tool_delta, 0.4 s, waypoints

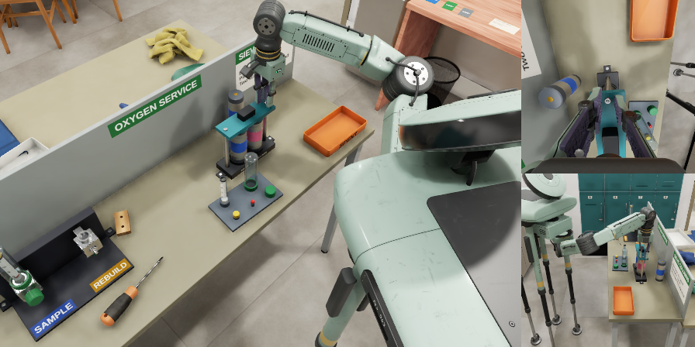R 35 768 899, 0 100 0, 66 0 -75, 19. Base. Camera 961, 2 78 63, 100 -3 0

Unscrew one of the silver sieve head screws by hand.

R500500501500500576500 B500500500
